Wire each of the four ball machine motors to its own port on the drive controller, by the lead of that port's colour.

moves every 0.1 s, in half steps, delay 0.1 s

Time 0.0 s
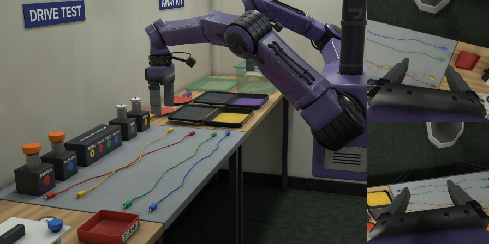C515 R559570686500600500467500406094e631549712 L483587614500600500468500405094e538528550

hold
B500500496
B500500487
B500500474
R503500503 B500500461
L503500506 B500500449
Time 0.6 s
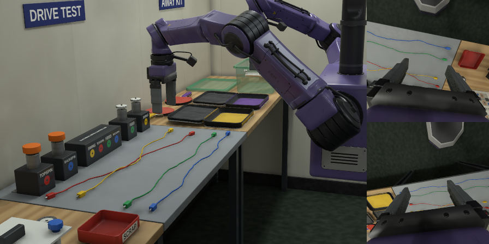C515 R564570689500600500462500407094e636549711 L484587620500600501463501407094e537528553

B500500439
R503500500 B500500432
R503500500 B500500427
B500500424
B500500423
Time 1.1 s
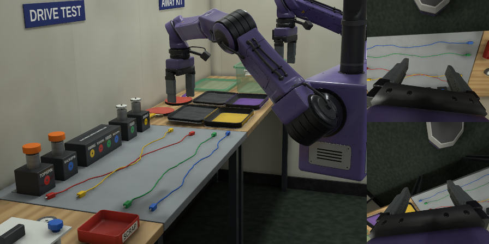C515 R596570701500600500439500421094e673550702 L500588657500600500439500421094e532528579

B500500425
B500500429
B500500435
B500500443
B500500453
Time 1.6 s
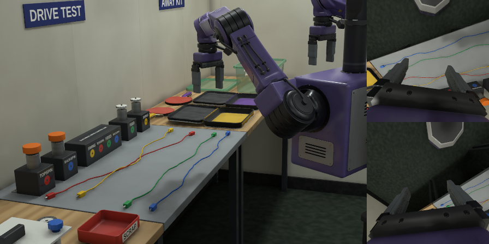C515 R625570704500600500422500438094e697550688 L522588684500600500422500437094e534528598

B500500464
B500500477
R496500499 L497500497 B500500490
L496500496 B505500499
R494498500 B515500501
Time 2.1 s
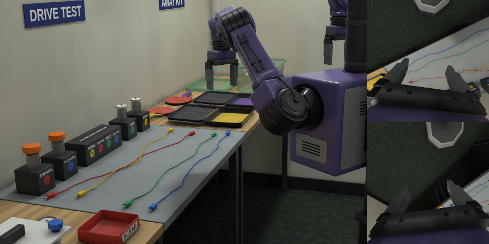C515 R637570703500600500416500445094e710550679 L532587693500600500417500445094e536528609

R494500503 B527500501
B538500500
B547500500
B555500500
L499500501 B561500500
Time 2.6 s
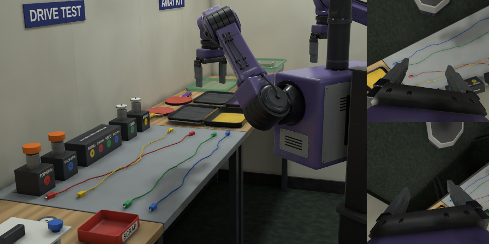C515 R626570718500600500416500445094e701549692 L521587708500600500417500445094e528528621

B564500500
B566500500
B566500500
B563500500
B558500500
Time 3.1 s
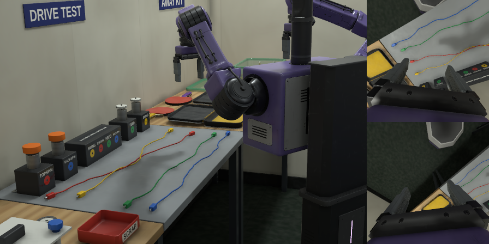C515 R607570748500600500416500445094e682549721 L502588737500600500417500445094e509528650

B552500500
B544500500
B533500501
B522500501
B511500500
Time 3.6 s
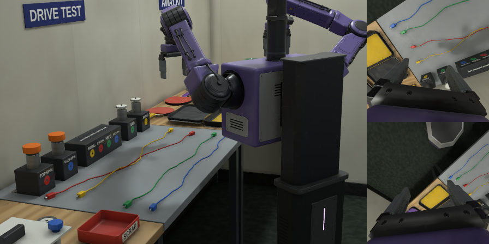C515 R593571769500600499416500445094e666549745 L488588758500600500417500445094e493528674

B503500505
B499500516
B499500532
L494502500 B500500547
R493500501 L492504500 B501500559
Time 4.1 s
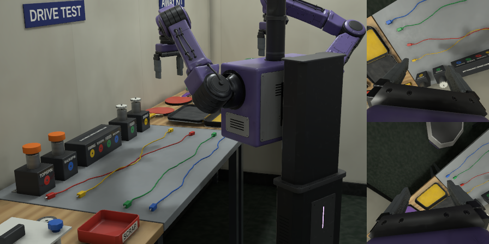C515 R586570769500600500420500440094e661549749 L482587752500600500420500440094e492528670

L493502499 B500500567
B500500571
R500498497 L501496496 B500500572
L501498496 B500500570
B500500565
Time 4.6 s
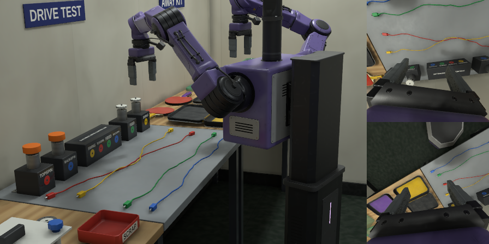C515 R554570767500600500438500422094e634549766 L458587724500600501438500421094e489528648

R500500500 B500500557
L501500501 B500500545
B500500531
R504500501 B500500516
R506500503 L504498504
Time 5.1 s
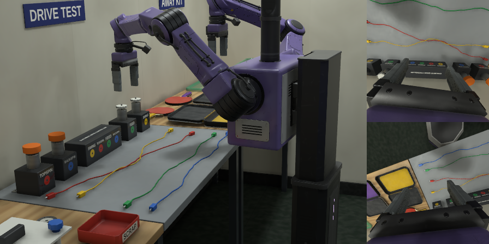C515 R533570760500600500453500412094e608549775 L446587701500600501453501412094e490528630

hold
hold
L500500500
R499500499
hold
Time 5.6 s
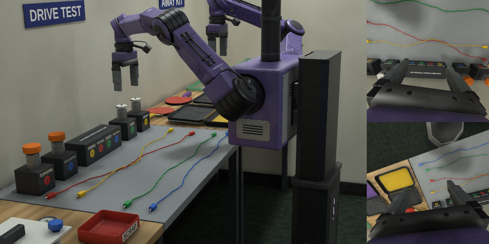C515 R533570761500600500452500412094e609549775 L446587702500600500453500412094e491528630

hold
R499502501500502500460 L500502497500498500460
R491512506503508500460 L494508486499492501460
R480526508504516501460 L489518469499484504460
R467544515508526503475 L482534448499472507478
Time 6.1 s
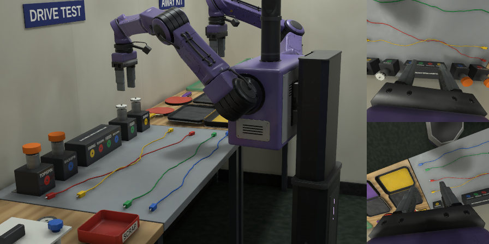C515 R532572762500600501449501414050e608550775 L446589700499600500457499410046e491527629

R456560521510534504500 L475544429497462508500
R450568527513540504500 L471552419496456510500
R446570528514542506500 L469552415496456510500
R446570528514542506500 L469554415497456511500
R446572528514542506500e463508508 L471554414497456511500e507484470
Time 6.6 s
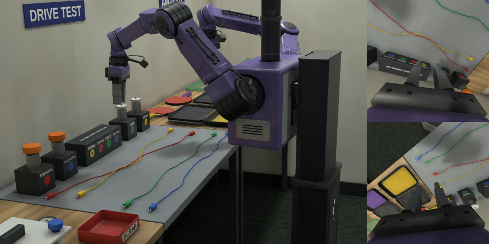C515 R521587767499599510426506433034e602551776 L439600683492600496487495401034e493522621

R449570528514542506500 L471554414497456511500
R449570528514544506500 L471552414496454510500
R449570528514544506500 L471554414496454510500
R448572529514542506500 L472554415496456510500
R449572528514542506500 L472554415496456510500
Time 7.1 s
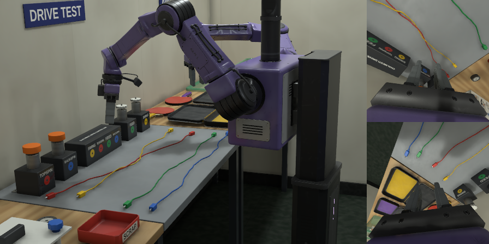C515 R510603774501598521408509462034e592550777 L433612663487599490523493403034e495520617

R449570528514542506500e441504497 L471554414496456510500
R448570527513542507500 L471554414497454511500
R448570527513542507500 L472554415497456511500e490508507
R449570528514542506500 L474552414494456511500e487512510
R450570527514542506500 L472552415494456511500
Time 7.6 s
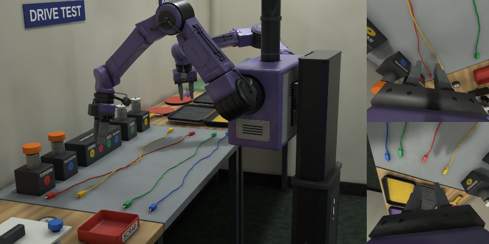C515 R500617779505596529401508490034e581551776 L427623646484597483552494415034e494521619

R450570527514544506500 L474554414496454510500
R450570527514544506500e422520478 L472554415497454511500
R450570527514542506500e421530477 L474554414497456511500
R450570527514542506500 L472552415496456510500
R456562524514538506500 L476546425496460510500
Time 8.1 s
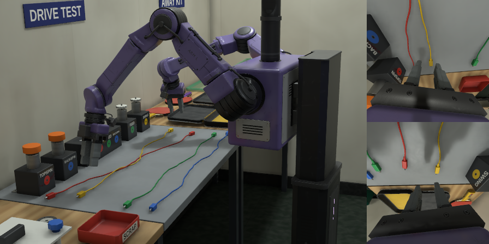C515 R488634786514592536404504527034e560556770 L420636625484595474581497441034e488527622

R462552518511534506500 L479540436496464510500
R473536513507522504500 L488528456499476507500
R483522508 L493516473499488504500
hold
R497504503 L500502494
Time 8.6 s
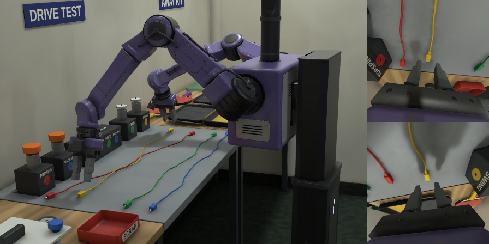C515 R482642788518591538409500542034e551561766 L417642615485594470590500456034e484531624

hold
hold
hold
hold
R500512497500502500500 L500512500
R500526497 L499524499
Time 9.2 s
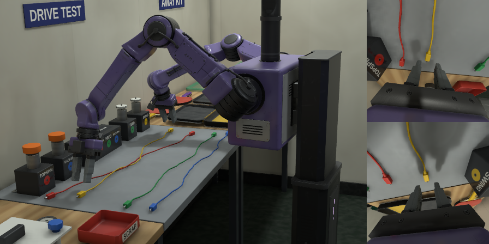C515 R482643789518591538409500542034e550561766 L417643615485594469590500456034e484531624

R500542497e492524500 L497542497
R500548497e493528501 L497550497
R500546497 L497548500
R499536499 L500536500
R500522500 L501522501
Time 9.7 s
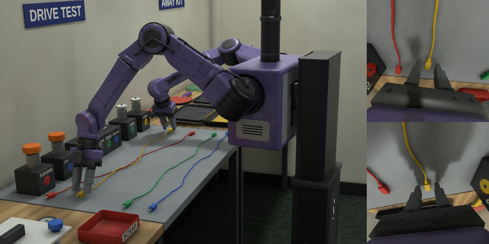C515 R482652788518591538410500543034e548566766 L416652615485594469590500456034e480536625

hold
hold
R500500500500500500466 L500502500501500499466
hold
hold
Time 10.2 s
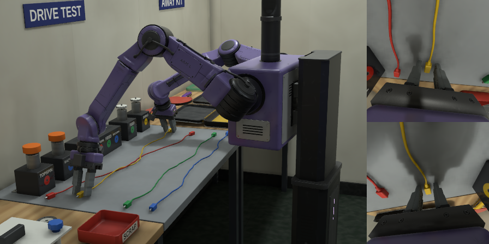C515 R482653788518591538410500543014e548567766 L416653615485594470590500456014e479538626

hold
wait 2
R499496501500492500500 L503488503500508500500
R497490503500482500500 L501472507500516500500
R494484503500470500500 L500448517500528500500e524458482
R494482506500462500500 L503432528500536500500e533450476
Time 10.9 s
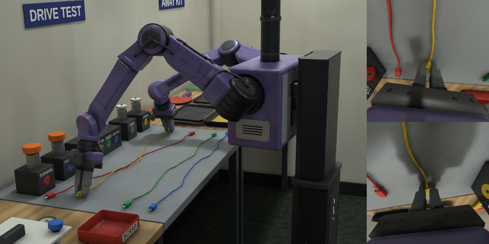C515 R482653789517591539408500539014e548566766 L417652615484594470588500452014e480536625

R491480506500456500500 L507434544500540500500e535452482
R491480506500454500500 L510444558500542500500e535462490
R491482506500454500500 L512464572500542500500e528474503
R491482506500454500500 L517482579500542500500e521484510
R490482504500454500500 L518492584500542500500e514492514
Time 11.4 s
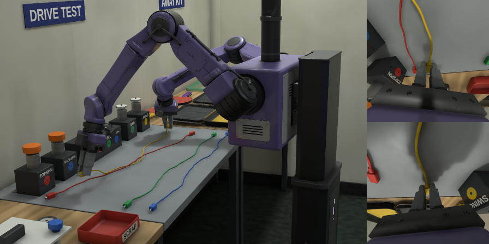C515 R480649790502591542400500504014e556564771 L418639627475594477567500426014e488526623

R491482506500454500500 L518498586500542500500e511496514
R493482504500454500500 L518498586500542500500
R491482503500454500500e539504520 L518500586500542500500
R491480503499452501500e539506520 L518498586501542499500
R491482503500454500500e538510519 L519500585501542499500
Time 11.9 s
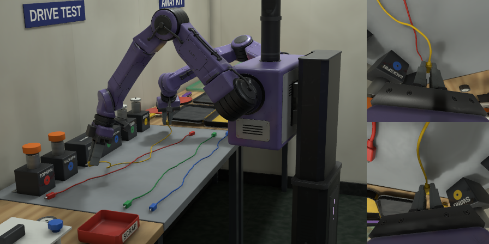C515 R478645791488591541404500471014e562563774 L422638645469594485543500410014e490526626

R491480503500454500500e535506516 L519498585501544499500
R491482503500454500500 L519500585500544500500
R489484503500454500500 L518498586500542500500
R487488504500454500500 L519500588501542501500
R484496504500454500500 L521500586503542500500
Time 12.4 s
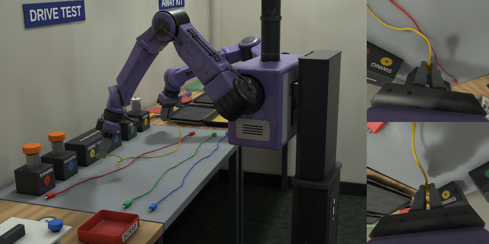C515 R476640791474591533423500437014e570565778 L427638666466594497508499400014e491527629

R484504504500452500500 L519500585501542499500
R484510501500452500500 L512506578501542499500
R486512500500454500500 L502516568500542500500
R486514500500458503500e508522506 L491526548500538500500
R487516501499462501500e504522504 L481532530500532500500
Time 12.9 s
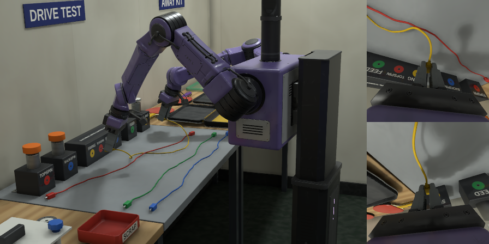C515 R472642792464591521450500413014e573568779 L430640683467594508475500403014e486532631

R489514500500474500500e500522503 L482526513503520500500
R490512501500486500500e494514500 L487518507
hold
R496504501 L497504500
hold
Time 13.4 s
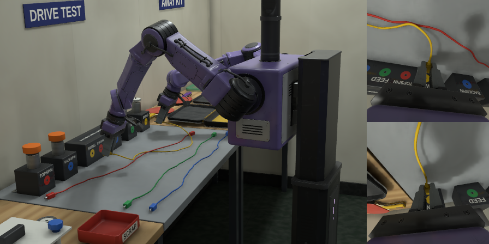C515 R470645792461591515464500407014e572571779 L427644686469594513464501407014e482536630

hold
hold
R491502506 L493502501
R480504511501498499500 L484504504
R470504515 L476504507
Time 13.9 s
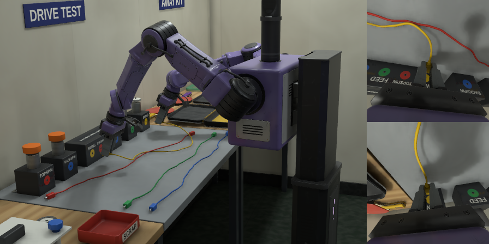C515 R469645793461591515464500407014e572572779 L426645686468594513464501407014e482537630

R465504515 L473506507
R465502515 L470502510
R467500513 L472500511499500501500
R467498513 L467498513e480528500
R467498513 L466500514
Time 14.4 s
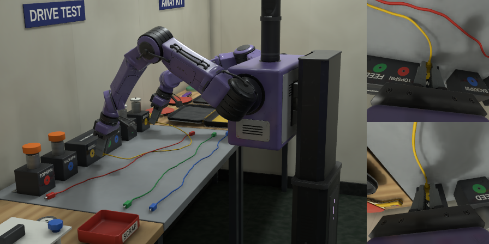C515 R461646796461591515464500407014e562573776 L419645689468594512464500407014e478542630

R466500514 L463500514
R466502514 L465498513
R470502513 L467500513
R474502511
hold
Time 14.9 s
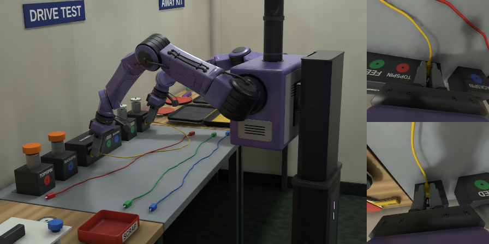C515 R458645797462591515464500407014e557575773 L416645690470595511464499407014e476547630

hold
R476502510 L473500510
L474500508
R486502506 L486500506
R490510504499500499500 L490510504499500499500
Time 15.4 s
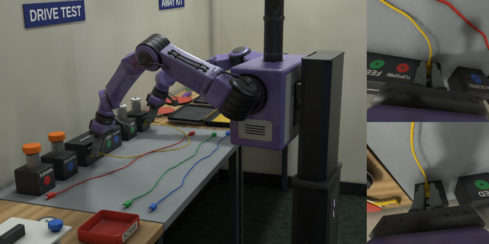C515 R458645797463592515464501407014e557575773 L416645690470595511464499407014e475547630

hold
hold
L487510504500500500500
hold
R489510506
R490508504501500504500 L490506504503500503500
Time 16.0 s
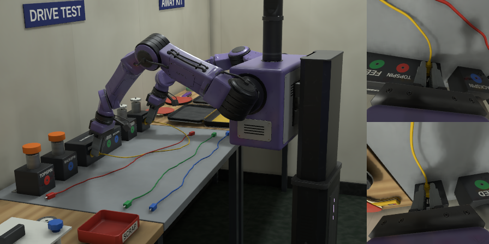C515 R458645797463592514464500407014e557574773 L416645690470595510464499407014e476547630

R491506503504500507500 L493504501504500504500
R494504503 L494502500504500504500
R499504501501500504500 L497502500
L499502499
hold
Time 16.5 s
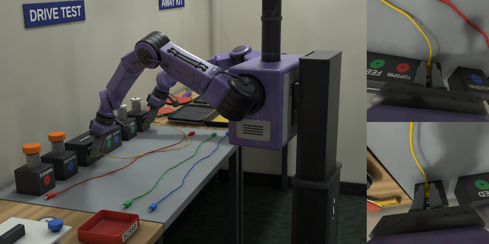C515 R458645797461591516464501407014e559574774 L416645690469594513464500407014e476545630

hold
R499504501500500500520 L499502499500500500512
hold
hold
L500500500
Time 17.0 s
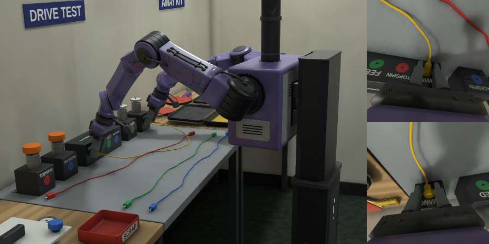C515 R458646798460590516464501407034e560574774 L416646689468594513464501407026e477545630

R501496499
R510486496 L507492499
R521474490 L513484496
R537460483 L524468487
R548454478500502500500 L533454476
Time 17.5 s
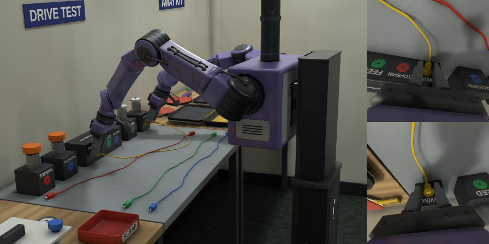C515 R461642796460590516464501407034e564571776 L418643689468594513464501407026e478542629

R548462478500508500500e551478517 L526454461500496500500
R540474480500514500500 L512464446500492500500
R531488483500526500500 L492480438500482500500
R528494486500538500500 L478492435500474503500
R530498485500546500500 L472498432500466503500
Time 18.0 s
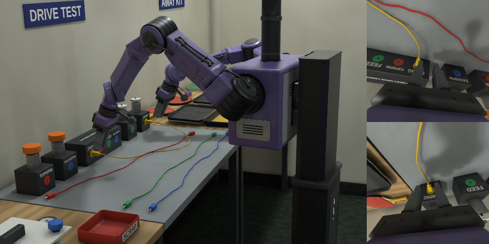C515 R469637792462590520454501411034e571567778 L420636679467594511470501404026e482533624

R531496486500548500500 L471498433500464503500e507490493
R531498486500548500500 L472500432500464503500e504494493
R531500486500548500500 L471500433501464504500
R533500485500548500500 L471500433501464504500
R533500485501548501500 L472500435500464503500
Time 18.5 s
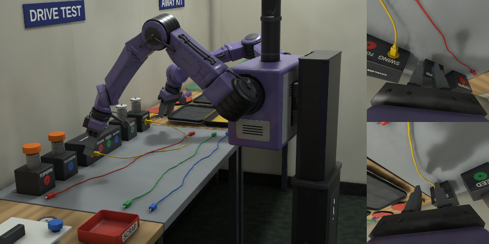C515 R477636789472590534423501436034e572561777 L413636662462593501500501400026e484531622

R534500483503546500500e490484493 L473500433500464503500
R534500483501546499500e486486491 L472500432500464503500
R533500482500548500500e484484490 L472500432501464504500
R531500483500548500500e483484489 L472500432501464504500
R533500482501548501500 L473500433501464504500
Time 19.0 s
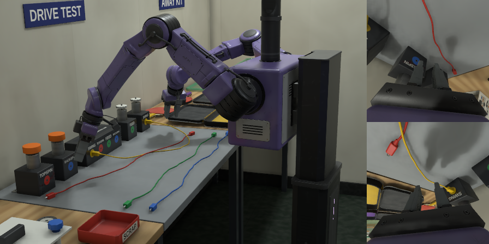C515 R484636785485590542406501465034e570558776 L407636649461592492525502403026e484530622

R534500483501548501500 L473500433501464501500
R535502482501548501500 L473498433501464501500
R534504480500548500500 L473498433500464503500
R534506480501548499500 L473500433501464504500
R533508482501548499500e480488486 L473504433500464503500e484514493
